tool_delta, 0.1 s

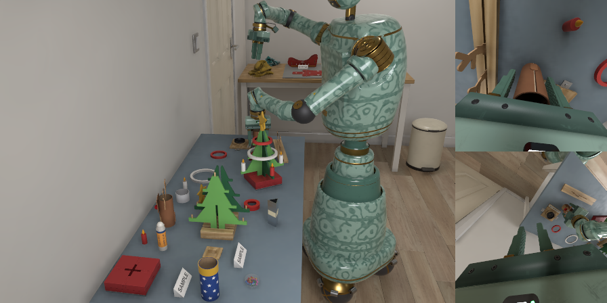R 122 361 1942, -14 99 -9, 58 1 -82, 24. L 111 695 1675, 1 100 -1, -100 1 0, 62. Base. Camera 1484, -2 40 92, 100 4 0

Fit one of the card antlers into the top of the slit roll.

R500500500 L500500487500500500500 B500500500
